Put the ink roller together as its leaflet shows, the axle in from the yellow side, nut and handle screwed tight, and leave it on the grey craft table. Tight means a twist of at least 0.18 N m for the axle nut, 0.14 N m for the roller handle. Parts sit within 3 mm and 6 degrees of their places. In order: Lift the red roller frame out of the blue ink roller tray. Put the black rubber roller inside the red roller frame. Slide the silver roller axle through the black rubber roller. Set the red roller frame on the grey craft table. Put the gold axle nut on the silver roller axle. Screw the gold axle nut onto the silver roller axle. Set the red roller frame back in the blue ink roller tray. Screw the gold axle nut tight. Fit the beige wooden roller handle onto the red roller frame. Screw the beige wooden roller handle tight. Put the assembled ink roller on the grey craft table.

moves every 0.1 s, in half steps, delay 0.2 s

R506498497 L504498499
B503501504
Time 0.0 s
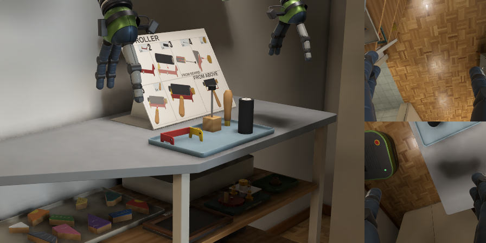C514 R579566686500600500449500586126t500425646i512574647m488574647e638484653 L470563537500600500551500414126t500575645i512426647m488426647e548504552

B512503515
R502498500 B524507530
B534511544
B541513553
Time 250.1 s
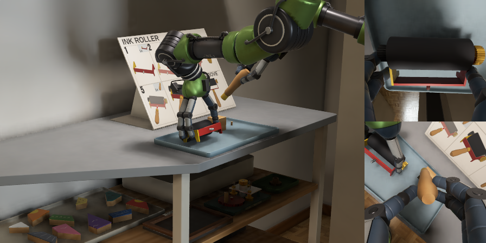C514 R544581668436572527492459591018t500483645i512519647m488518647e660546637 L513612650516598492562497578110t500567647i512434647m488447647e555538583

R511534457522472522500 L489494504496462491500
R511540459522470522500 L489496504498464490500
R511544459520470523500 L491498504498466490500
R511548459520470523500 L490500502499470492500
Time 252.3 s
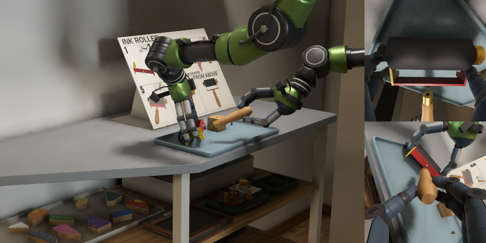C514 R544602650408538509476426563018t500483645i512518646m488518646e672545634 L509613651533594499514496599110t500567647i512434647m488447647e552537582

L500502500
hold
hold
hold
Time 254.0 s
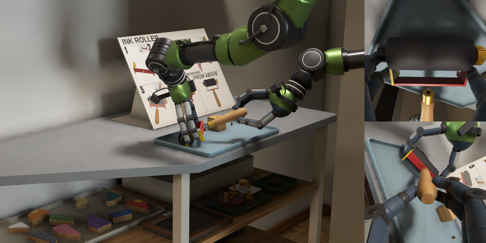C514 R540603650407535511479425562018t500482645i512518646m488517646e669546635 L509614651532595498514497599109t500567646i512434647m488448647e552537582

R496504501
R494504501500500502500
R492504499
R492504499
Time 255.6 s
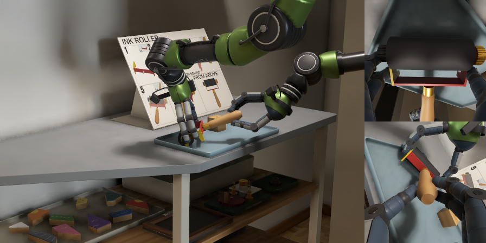C514 R537605650406534510479424562018t500482645i512518646m488517646e666546636 L508614651532595498514497599109t500567646i512434647m488448647e552537582

R502498498436526505500
R502498498412536508500
R500496498396542509500
R500496498390546510500
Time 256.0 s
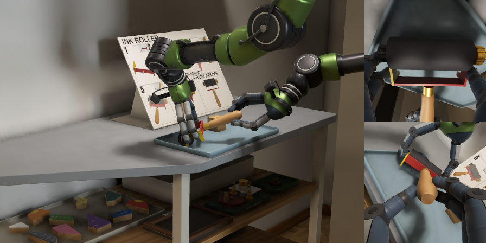C514 R537604650407535511491449585018t500482645i512518646m488517646e666546636 L508614651533595498514497599109t500567646i512434647m488448647e552537582

R500494498390546510500t500515495
R500494500390546510500
R500494500390546512500
R500496500388546512500
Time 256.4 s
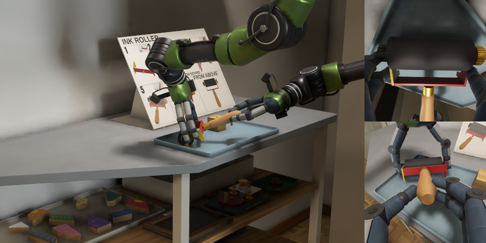C514 R537604650409539512519513597018t500482645i512518646m488517646e665546636 L508614651532595498514497599109t500567646i512434647m488448647e552537582

R500496502388548510500
R501496504392546509500
R501498504414538507500
R502500502438526507500
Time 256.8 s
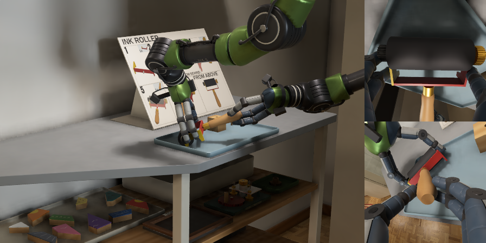C514 R537603650410542511540571558018t500482645i512518646m488517646e665546636 L508614651533595498514497599109t500567646i512434647m488448647e552537582

R502500500466514504500
R502498500
hold
hold
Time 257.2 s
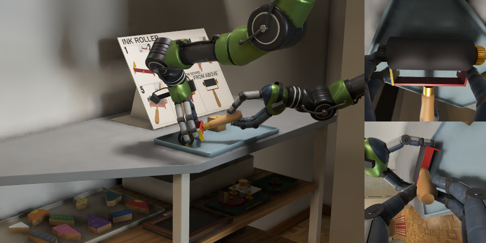C514 R537604650410542509543585531018t500482645i512518646m488517646e665546637 L508614651533595498514497599109t500567646i512434647m488448647e552537582

hold
hold
hold
R502498500502500500500t500508498i500492498m500493498
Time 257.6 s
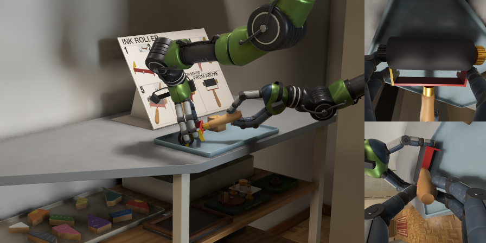C514 R537603650410542509543585531018t500482645i512518646m488517646e665546637 L508614651533595498514497599109t500567646i512434647m488448647e552537582

R500498500504500499500t500501500i500499500m500499500
R500500500506498499500t500499500i500502500m500502500
R502500500510496500500t500497500i500503500m500503500
R502500500519488503500t500496500i500503500m500504500
R504500497534480506500t500496500i500503500
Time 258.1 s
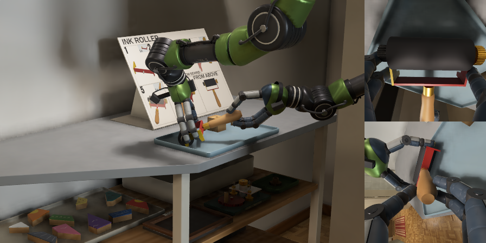C514 R537604650410542510542583536024t500479646i512521647m488520647e665546637 L508614651533595498514497599109t500567646i512434647m488448647e552537582

R502500498563468501500m500503500
R504502497591458496500m500501500
R502500500610452492500
R504502499616452489500
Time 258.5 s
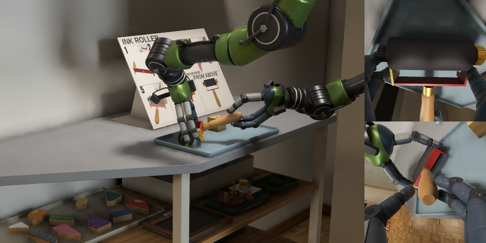C514 R537603650408538508533567567030t500476646i512523647m488523647e663546636 L509614651532595498514497599109t500567646i512434647m488448647e552537582

R504502501618452489500
R504502501618452489500
R502502502618450489500t500499500m500501500
R502502502618450487500
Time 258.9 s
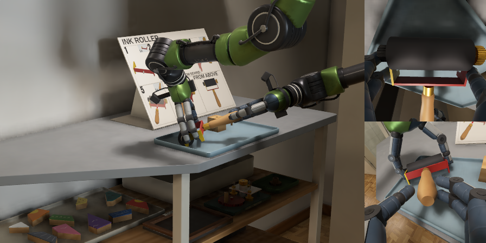C514 R537604650408537508509502600030t500476646i512523647m488523647e664546636 L508614651532595498514497599109t500567646i512434647m488448647e552537582

R502500502620450489500i500501500
R503500504620452489500
R502500502618452489500
R502498502618452489500
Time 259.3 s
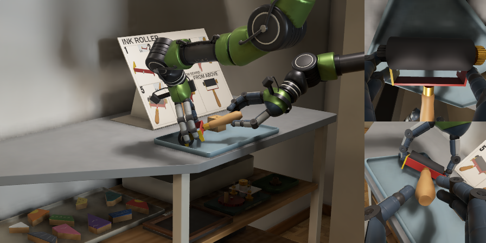C514 R537604650408538507479435573032t500475646i512524647m488524647e664546636 L508614651532595498514497599109t500567646i512434647m488448647e552537582

R502498502618452489500
R501496504618452489500
R500496502618452491500
R500496502618452491500
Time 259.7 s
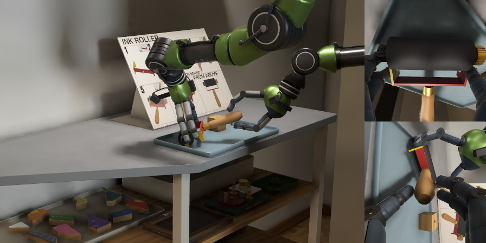C514 R537604651408538507462408504032t500475646i512524647m488524647e665546637 L508614651532595498514497599109t500567646i512434647m488448647e552537582

R502496500618452491500
R502496500618454491500 Li500519503m500522500
R502496500618452491500
R500496500620452491500
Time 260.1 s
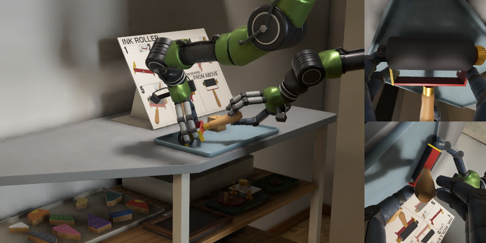C514 R537604651408539507467434432032t500475646i512524647m488524647e666546638 L508614651532595498514497599109t500567646i512434647m488448647e552537582

R500496500620452491500
R500496498619452493500
R501496496617450493500
R501496496617450493500
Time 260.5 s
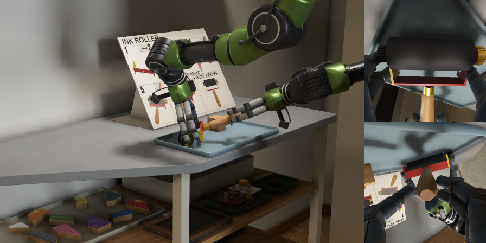C514 R537604651408539508492501400032t500475646i512524647m488524647e665546639 L508614651532595498514497599109t500567646i512434647m488448647e552537582

R501498496619450493500
R501498496614452492500
R501498496592462494500i500499500
R503498495564472497500
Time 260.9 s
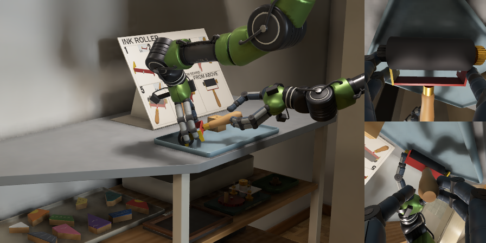C514 R537603651408539508525571434032t500475646i512524647m488524647e664546639 L508614651532595498514497599109t500567646i512434647m488448647e552537582

R504498497536484500500
R502498498518492501500
hold
hold
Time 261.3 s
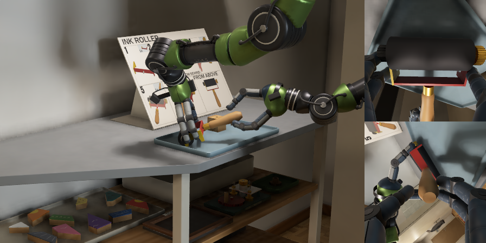C514 R537603651408538508531583454032t500475646i512524647m488524647e664546638 L508614651532595498514497599109t500567646i512434647m488448647e552537582

R502498500
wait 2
R504502499498500502500t500506500i500495500m500495500
R504504499497502505500
R504504499485506505500i500495500m500495500
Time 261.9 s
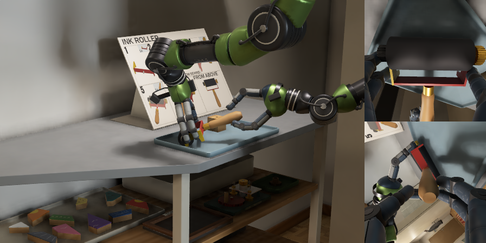C514 R537603651408538508531584454030t500476646i512523647m488523647e664546638 L508614651532595498514497599109t500567646i512434647m488448647e552537582

R502500500470512505500t500506500i500494500m500494500
R502498500452518505500t500502499i500499499m500499499
R502498500440524505500t500506497i500496498m500496498
R502500500430528505500t500511495i500493497m500492497
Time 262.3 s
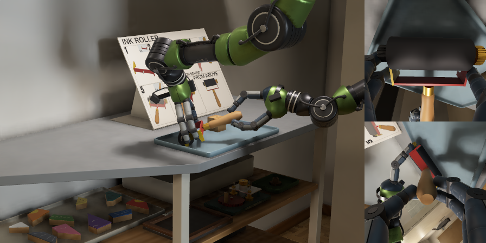C514 R537604651407536508525576440021t500481646i512519647m488519647e663546638 L508614651532595498514497599109t500567646i512434647m488448647e552537582

R502500498426530505500t500513495i500490497m500489496
R502500500422530506500
R502498500422530506500
R502498500422530506500
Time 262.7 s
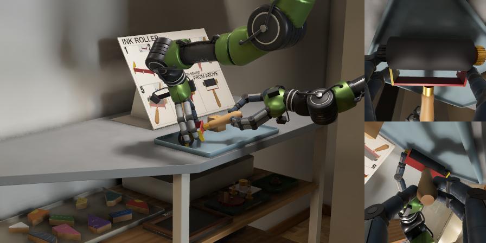C514 R537604651407536507507537407019t500482645i512518646m488519646e664546639 L509614651532595498514497599109t500567646i512434647m488448647e552537582

R504498499422532506500t500511496
R504500499422532506500
R504500499422532506500
R502500500422530506500
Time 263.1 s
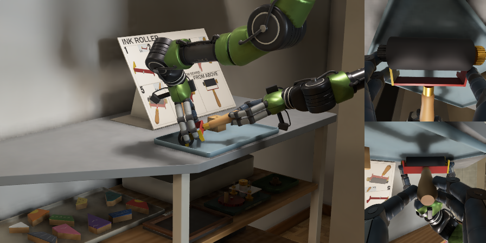C514 R537604651407536508490495401019t500482645i512518646m488519646e665546639 L509614651533595498514497599109t500567646i512434647m488448647e552537582

R502500500422530506500
R504500499422530506500
R504500499420530506500
R504500499420530506500
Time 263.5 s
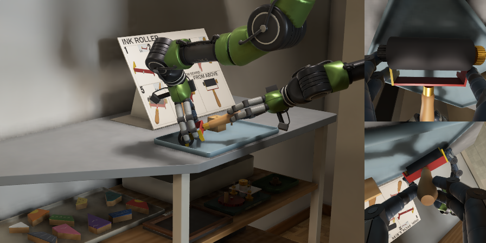C514 R537604651407536508474450418019t500482645i512518646m488519646e665546639 L508614651533595498514497599109t500567646i512434647m488448647e552537582

R504500499420530506500
R504500499420532506500
R502498500420532506500
R502500500420530506500
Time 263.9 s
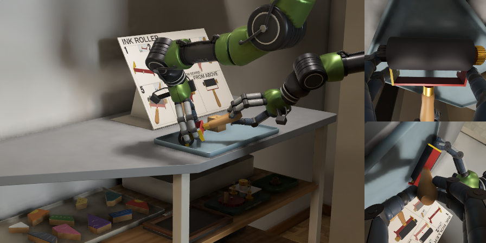C514 R537605651407536508464414464019t500482645i512519646m488519646e666546638 L509614651533595498514497599109t500567646i512434647m488448647e552537582

R502498500420530506500
R504498499420530506500
R504498499420532506500
R504500499418532507500
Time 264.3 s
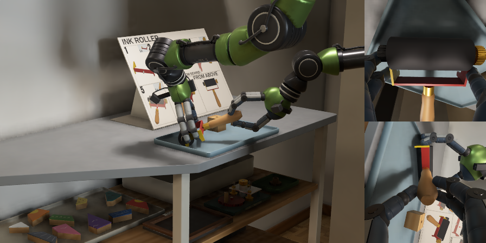C514 R537605651407536508465407510019t500482645i512518646m488519646e666546637 L508614651533595498514497599109t500567646i512434647m488448647e552537582

R504500499418532507500
R502500500418530507500
R502500500418532507500
R502500500418532507500
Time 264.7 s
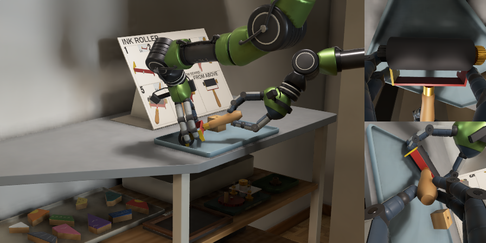C514 R537605651407537508477427565019t500482645i512518646m488518646e665546636 L509614651533595498514497599109t500568646i512434647m488448647e552537582

R504500499418532509500
R504500499418532509500
R504500499416532509500
R502500500416532507500
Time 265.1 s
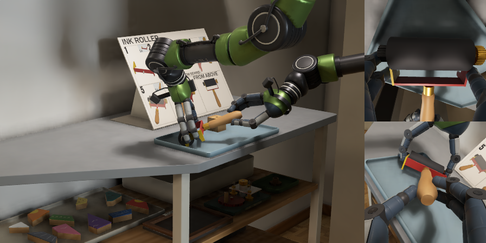C514 R537605650407536508493462592019t500482645i512518646m488518646e664546636 L509614651533595498514497599109t500568646i512434647m488448647e552537582

R502500500416532507500
R502498500418532507500
R504500499418532507500
R504498499418532507500
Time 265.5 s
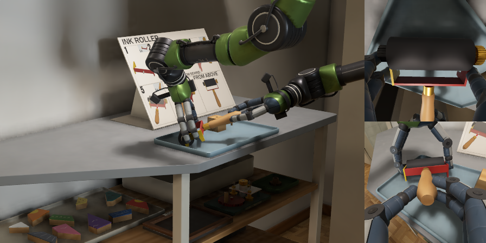C514 R537605650407537507515519597019t500482645i512518646m488518646e663546636 L509614651533595498514497599109t500568646i512434647m488448647e552537582

R504500497420532508500
R504500497422532508500
R504500499426530507500
R502498500432528506500
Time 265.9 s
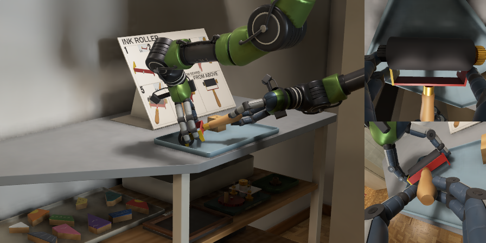C514 R537604650407536507530563572019t500482645i512518646m488518646e662546636 L509614651532595498514497599109t500567646i512434647m488448647e552537582

R502498500440524505500
R502498500450520505500
R504498499460516503500
R504498499474510503500
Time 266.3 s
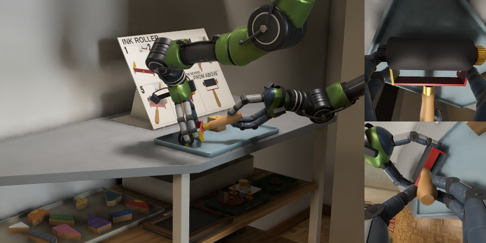C514 R537604650407537507536583543019t500482645i512518646m488518646e662546637 L509614651532595498514497599109t500567646i512434647m488448647e552537582

hold
hold
hold
R502498498502500500500t500508498i500493498m500492498
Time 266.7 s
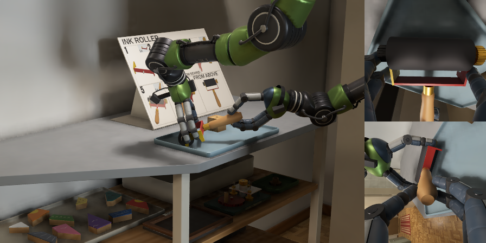C514 R537604650407537507537587532019t500482645i512518646m488518646e662546637 L509614651532595498514497599109t500567646i512434647m488448647e552537582

R502498498504500499500t500503499i500498499m500497499
R502498498508498501500t500499500i500501500m500501500
R504500499510496500500t500498500i500502500m500502500
R504500499520492500500t500497500i500503500m500503500
R504500499536486500500t500497500i500503500m500503500
